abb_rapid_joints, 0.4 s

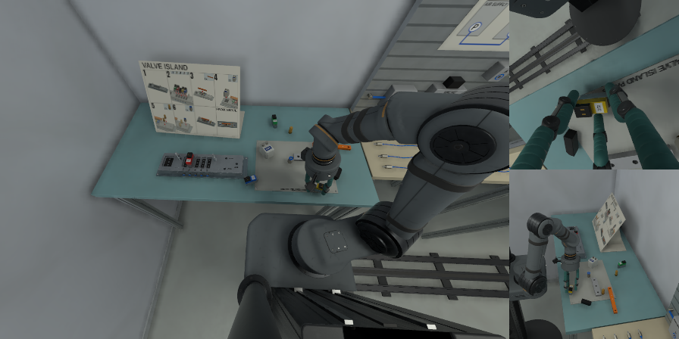R joints 75 -112 10 133 -25 56 16, 285 -61 31, -6 -21 -98, -25 95 -19, 50. Torso joints 683. Base. Camera 6 172 645, 49 2 -87, 4 -100 0
MoveAbsJ [75.1,-112.3,9.8,132.9,-25.0,55.6,15.7], vmax, fine, tool0;
g_MoveTo 49.5;
Set_torso [683.0];
Set_base [0.0,0.0,0.0];

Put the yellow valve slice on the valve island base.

MoveAbsJ [75.0,-111.7,10.3,132.8,-24.6,55.4,15.1], vmax, fine, tool0;
g_MoveTo 21.5;
Set_base [0.0,-0.1,0.0];
